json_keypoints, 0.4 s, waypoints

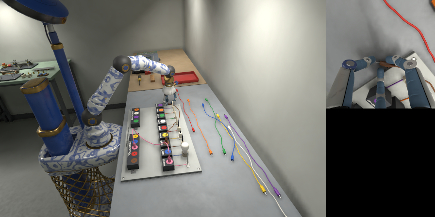R 516 265 24, -5 20 -98, 27 -94 -20, 28, tips 0 -22 147, 19 11 146, -19 11 146. Base. Camera 412 -934 702, 4 85 -52, 99 -9 -7
{"arm": {"points": [522.1, 241.2, 141.4, 509.0, 287.3, 28.8, 522.1, 242.1, 19.0], "thumb": [0.0, -22.2, 146.6], "index": [19.2, 10.8, 146.1], "middle": [-19.0, 10.9, 146.4]}, "base": [0.0, 0.0, 0.000]}

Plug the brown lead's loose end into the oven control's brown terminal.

{"arm": {"points": [521.9, 241.6, 133.6, 508.9, 287.9, 21.0, 522.1, 242.4, 11.2], "thumb": [0.0, -22.4, 146.7], "index": [19.4, 10.7, 146.5], "middle": [-19.1, 11.9, 146.8]}, "base": [0.1, 0.0, 0.000]}
